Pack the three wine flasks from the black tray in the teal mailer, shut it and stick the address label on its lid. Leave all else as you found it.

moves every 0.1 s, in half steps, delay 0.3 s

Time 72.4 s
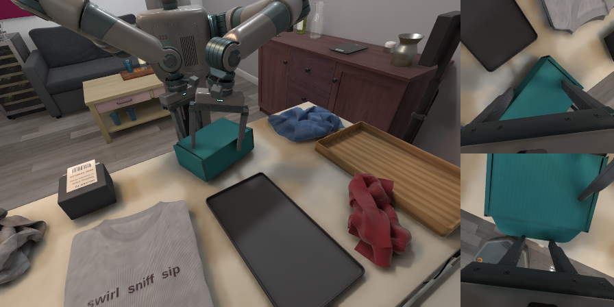C539 R457618424510599489431499428062e380505426 L482608393483598492402482495128e545526463

R505484496 L497500505500500500500
R506466495 L498494503497496508500
R510450492e490478510 L501490503496492517500
R512438489e491472513 L502486501494488523500
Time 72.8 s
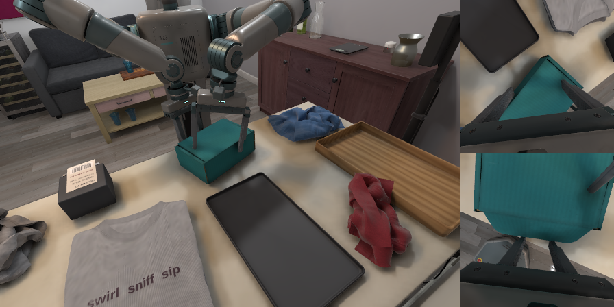C539 R457624424509599490430499428062e382509424 L483608392482598492402482495128e546527464

R516434487e494474513 L503484502493486527500
R520434485e496478512 L502482501493486527500
R523440482498500499500e502484508 L502486501493486527500
R525450478500504500500e511490505 L502488501494486523500
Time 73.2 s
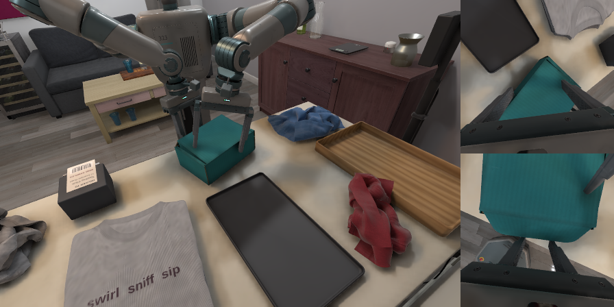C539 R458619423509599491431500428062e380505425 L484607391475596488404474492128e551528467

R526462477503508502500 L502490501495488518500
R526474477507510505500 L501494503496492512500
R526484477508514506500 L498496503500494507500
R521488480507512505500
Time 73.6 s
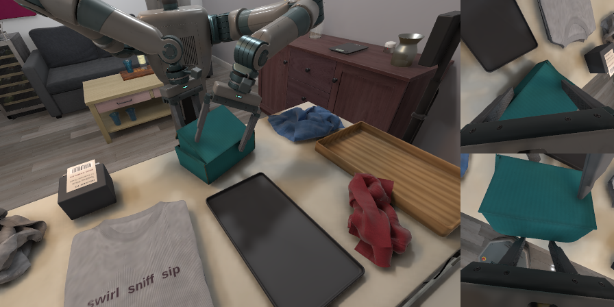C539 R461609420509599491430500429062e380502427 L485604390460589480411457486128e561532473

R516490484505512503500
R511492488 L494506508
L493512510
L493520510
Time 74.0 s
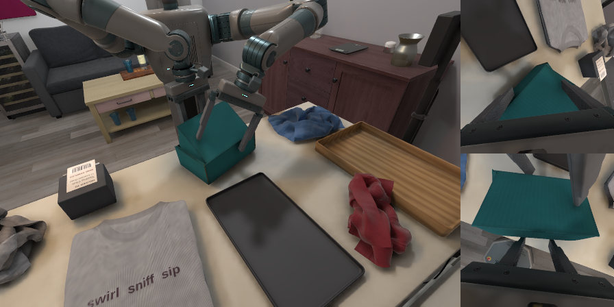C539 R465607417504600496426500433062e385503427 L486603390455586476414451484128e564534475

R505492489496504495500 L492528512
R506492487490504490500 L492538509
R505494486486504485500 L490540508
R504494488480504479500 L490538508
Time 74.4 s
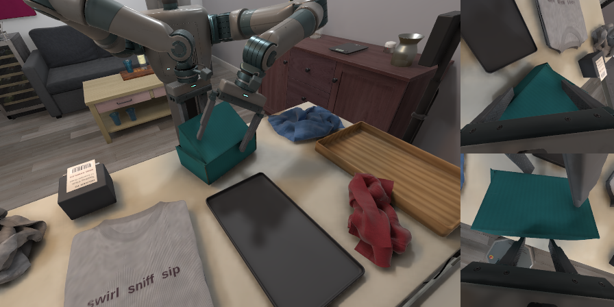C539 R466607417502600498425500434062e387505426 L486603389455586475414451485128e565535476

R504494491482504477500 L490542508
R504492491485504483500
hold
R505488489496504492500
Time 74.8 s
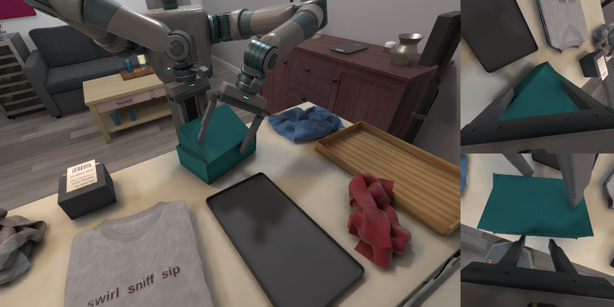C539 R466607417507599492425500434062e385503427 L486605390455586475414450486128e565536476

hold
hold
R502498494498502499540
R502498494498502499540
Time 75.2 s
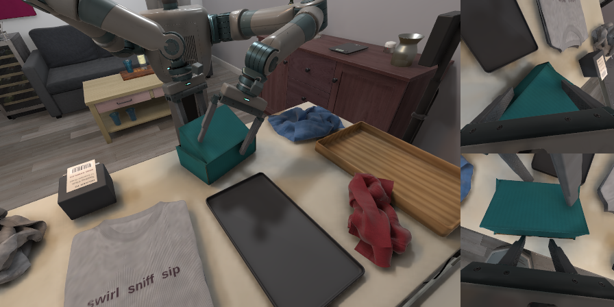C539 R466607416514598486425501434062e382501428 L486606390453585475415449486128e565537476

R502498494498502499540
R503498495498504499513
hold
hold
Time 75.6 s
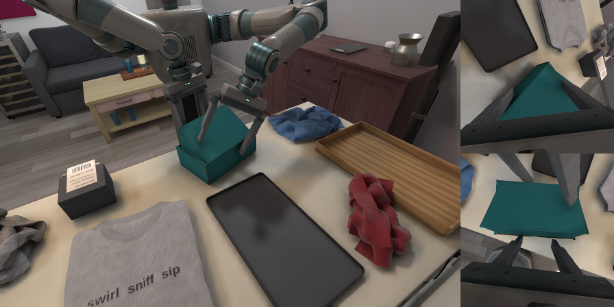C539 R466607416514598486425502434091e381501428 L486606390453585475415449486128e566538476

hold
hold
R494494501499500497460 L491510506
R489492505499500497460 L491514506
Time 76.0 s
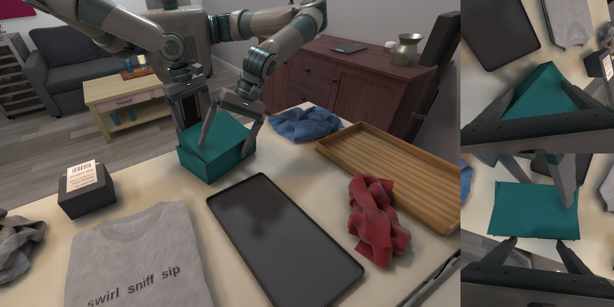C539 R466607415514598486424502435104e382501428 L486609390456587476414452484128e564537475

R479488505498500499460 L494522505
R471484504497498501460 L495530504
R461480493493494503460e470482511 L497536505503500502500
R454474478488488504489 L498536503
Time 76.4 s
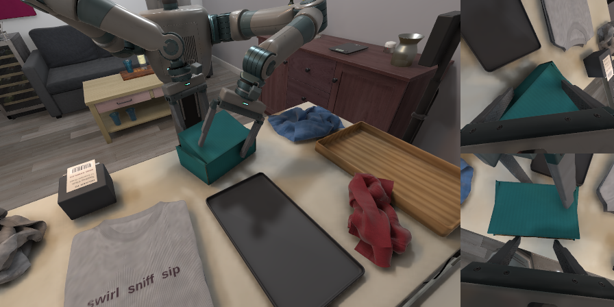C539 R466607416515598486424502435072e380500428 L486609390456587476414452484128e564537475

R451470461483480507500 L499530504
R449466450480476508500 L499524504
R449466440479474510500
R450464439477474508500 L501512503
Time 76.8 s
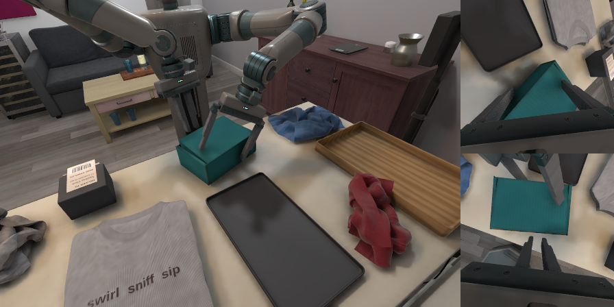C539 R460604415515597483426499432022e375497430 L486613390455586477414451485128e564540474

R450464439476474510500 L502504501
R448466442476474510500e441514501 L506490499
R443474448476474510500 L509462494
R438482459477472508500 L511428491e491462499
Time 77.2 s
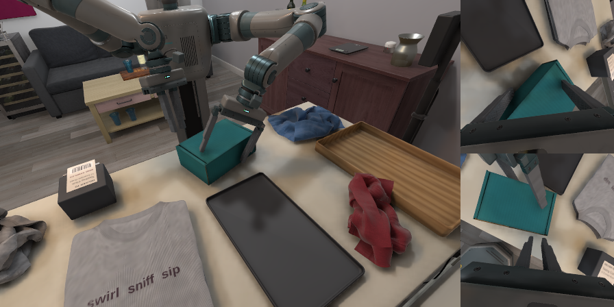C539 R451598405513595472438486423022e367495432 L486614390455586477414451485128e565541474

R431492474477472508500e422530500 L507398493499500497500
R425500485476474510500e415540500 L506386499499502497500
R421510491476474510500e410550501 L508398506499508494500
R422512492477474508500e403558506 L513420514498516492500
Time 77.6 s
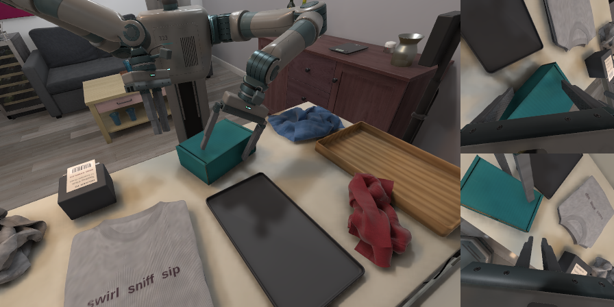C539 R441593395513591461453471417022e356496433 L488609388455586477414451484128e564539475

R421512494477474508500e402558512 L522452525496524488500
R420512496477474508500e398566517 L528476534494532484500
R419510497476474510500e396570523 L531494539494536481500
R422512497476472510500e392584530 L533498540493538478500
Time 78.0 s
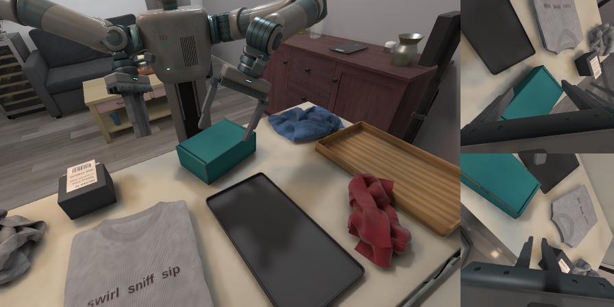C539 R428594392516585451469457415022e339503434 L489591389457587479412453488128e563529476

R420512496476474510500e392586540 L533502540493540478500
R420512496479474510500e394582551 L532504542495540479500
R422510497477474508500e396584562 L533504540495540479500
R423510498476474510500e401582570 L535502541495538479500
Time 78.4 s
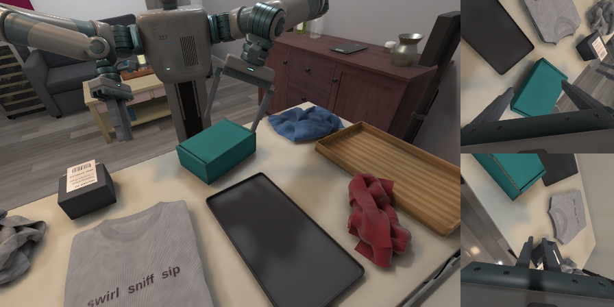C539 R414596391521579442486443419022e320516438 L495588395462591484407463508128e565526478

R421512499476474510500e405586580 L535500541493538478500
R422510497476474510500e407582592 L535500541493538478500
R422510497477472508500e415580602 L536502539493540478500
R423510498477474508500 L534502538495540479500
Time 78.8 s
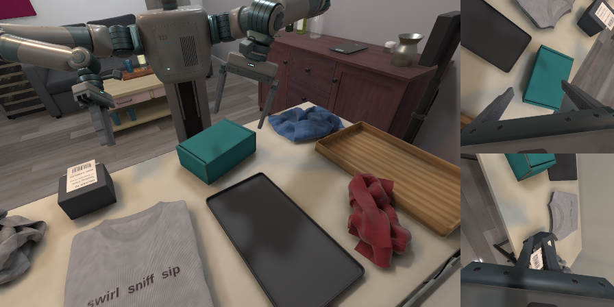C539 R400599390527571435502432427022e301531449 L500589402471595488408476533128e567525481

R430508500480476508500 L535500537495538479500
R438508501480478508500 L530500533495534482500
R454506500485484507500 L525500527496526485500
R468504500489488505500 L518500520498518489500
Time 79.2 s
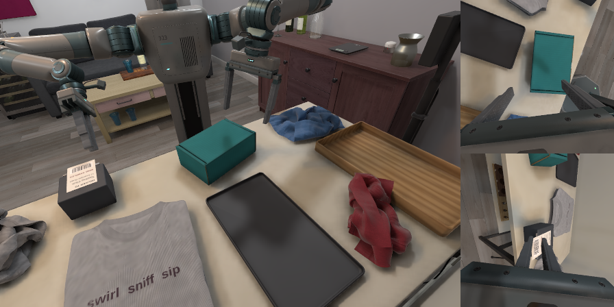C539 R386601389534563430518423439022e284545467 L506590408481598490417490555128e569523484

R486500500 L511500512499510494500
hold
hold
hold
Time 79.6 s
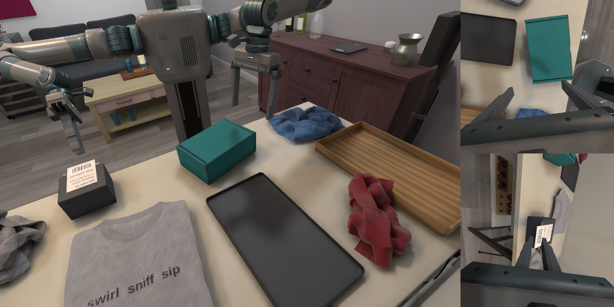C539 R376602389539558428527418449022e277553480 L511590413489599490427499569128e571522487

hold
hold
R502496504
R505496503 L503498502
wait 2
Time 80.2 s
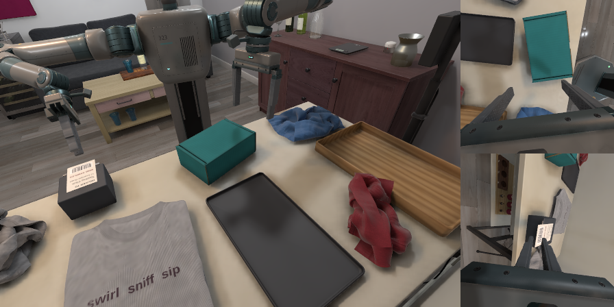C539 R375602389540557429528418450022e277553482 L511590414490599490429500570128e571522487

hold
R502506497 L501498503500500500460
R507514490 L501498503500500500460
R511526481 L501500503500500500460
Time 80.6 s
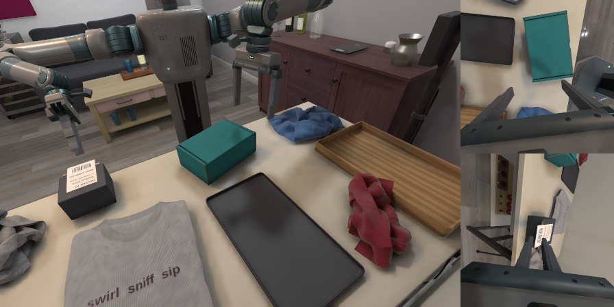C539 R376602389540557429528418450022e277553481 L512590414490599490429500570128e571522487

R515530471 L502500501500500500460
R517526468 L502500501500500500465
R518514466
R520502468
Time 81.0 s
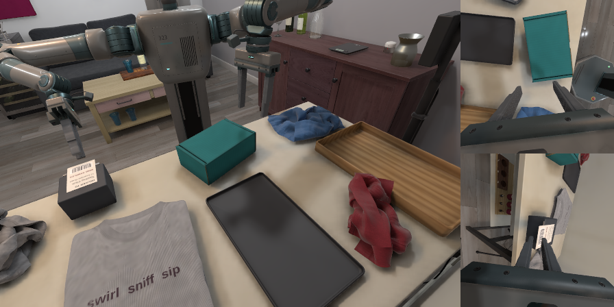C539 R377606386540557429528418450022e278553479 L512590414490599490429500570069e571522487

R519494472
R514488480
R508482488
R503480495
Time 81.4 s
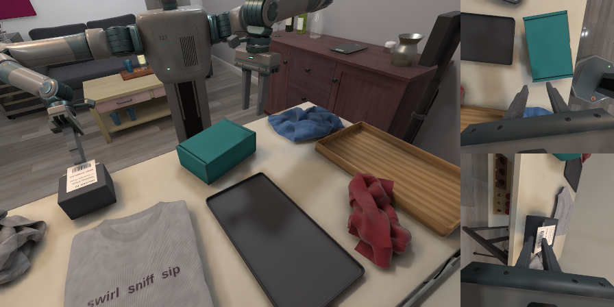C539 R380608380540557429528418450022e282551471 L512590414490599490429500570048e571522487

R503484499
R502490501
hold
hold
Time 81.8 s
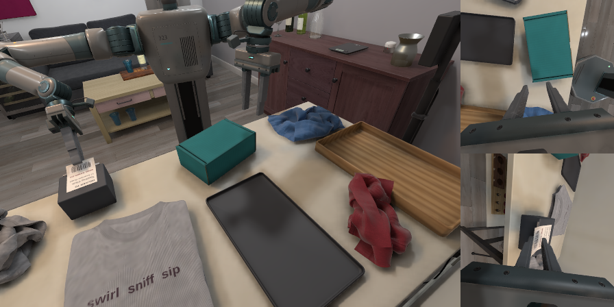C539 R382606378540557429528418450022e283549468 L512590414490599490429500570048e571522487

hold
R502496501500500500494
hold
R502494501500500500494
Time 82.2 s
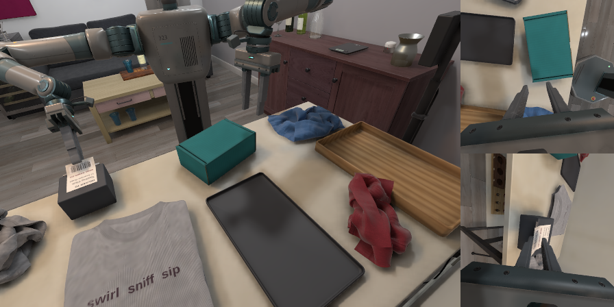C539 R382605377540557429528418450022e283549468 L512590414490599490429500570048e571522487

R502496504
R501496503500500500497
hold
R501498503500500500497
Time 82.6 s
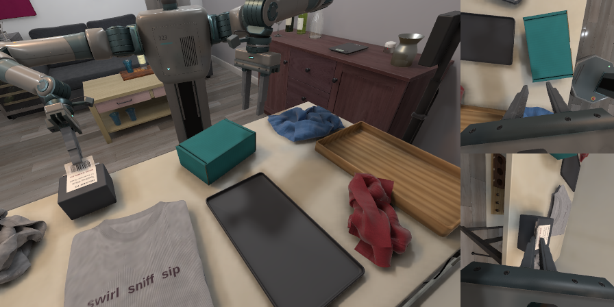C539 R382605377540557429528418450010e283549468 L512590414490599490429500570048e571522487

hold
hold
R502496501
R502494501
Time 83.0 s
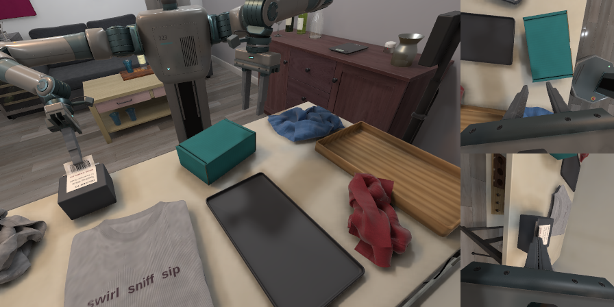C539 R382605377540558429528418450000e283549468 L512590414490599490429500570048e571522487

hold
R502490501
R501486503
R501470506
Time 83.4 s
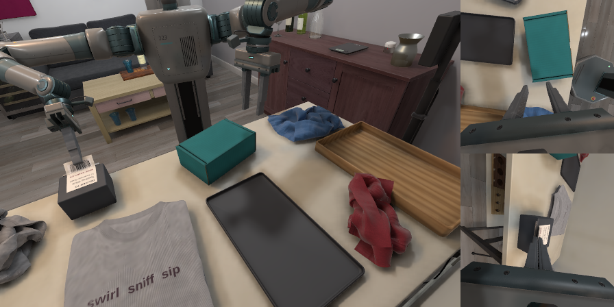C539 R382605377540558429528418450000e283549468 L512590414490599490429500570048e571522487

R499454509
R497432515500498500500
R495416521500496500500
R509412528500494500500
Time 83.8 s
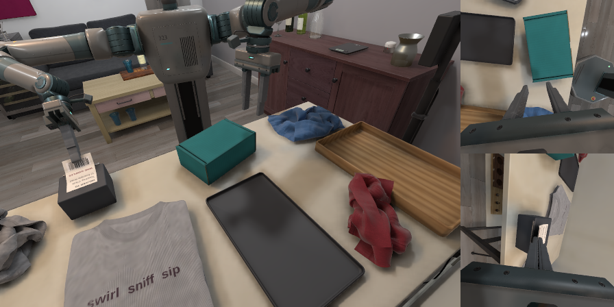C539 R382602378540558429528418450000e283548469 L512590413490599490429500570048e571522487

R534420531500492500500
R568438532499490502500
R597458528499490502500e543450435
R620474527500490500500e559442415
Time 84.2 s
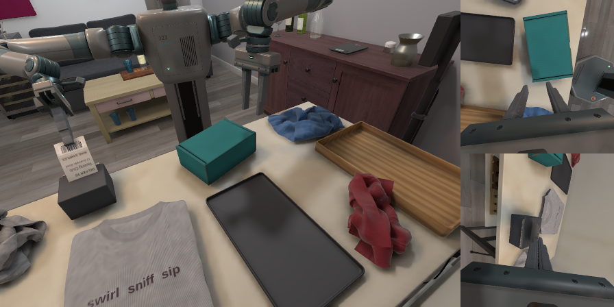C539 R382588381542558430529418450000e281547473 L512590414490599490429500570048e571522487

R628480526500492500500e574440403
R632482528500492500500e583444402
R632482528498490499500e592446406
R630484530498490499500
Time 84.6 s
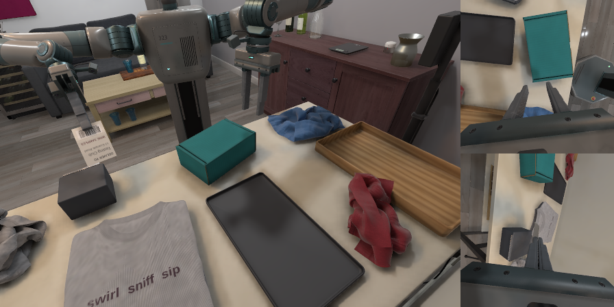C539 R399581386546558432532418452000e287539464 L512590414490599490429500570048e571522487

R630488530500490500500
R630492530500490500500e614464416
R630500530500490500500e621468421 L501498503
R629508531498490499500e622478426
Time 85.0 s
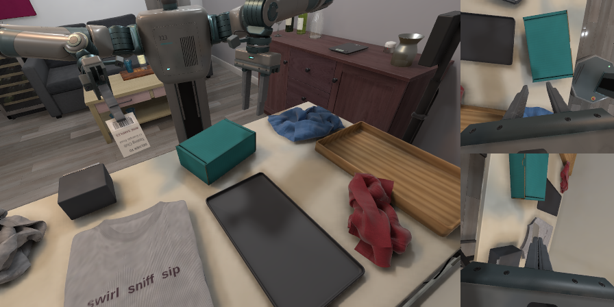C539 R422578391549557435535418454000e303529447 L512590414490599490429500570048e571522487

R628512530498490499500e626488431
R626514532500490500500e628496438
R626512532501492498500e630498446
R626512532501492498500e631502455
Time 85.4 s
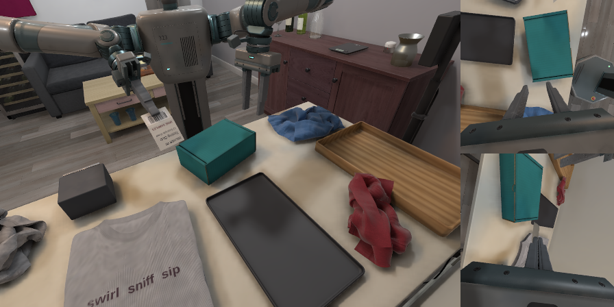C539 R445579396553557438538418457000e324523433 L512590414490599490429500570048e571522487

R620512530498492499500e621504462
R601512526498492499500e604508472
R574508520498494499500
R544502514
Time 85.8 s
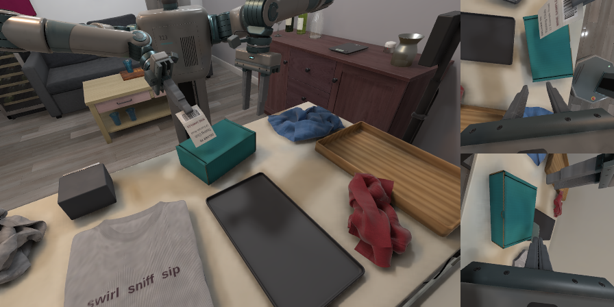C539 R468581401556558441539418458000e347522423 L512590414490599490429500570048e571522487

R520500506500498500500
hold
hold
hold
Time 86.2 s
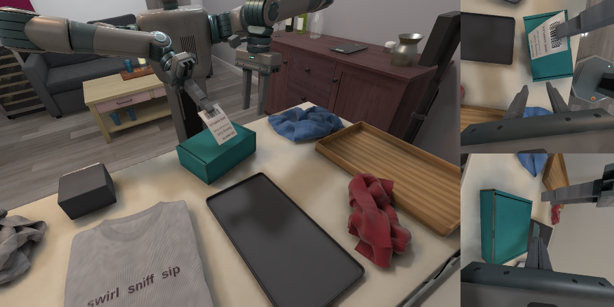C539 R481583404558557442541418460000e363523419 L512590414490599490429500570048e571521487

hold
hold
R496498502
R494498501
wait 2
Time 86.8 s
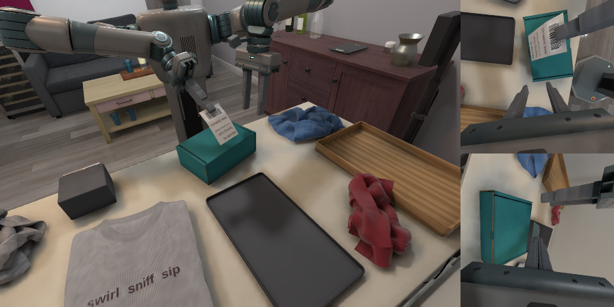C539 R481583404558557442541418460000e364523419 L512590414490599490429500570048e571521487

hold
R498510503 L487500491501500498470
R495522507 L473504476502500497500
R490538510 L453510455506500492500
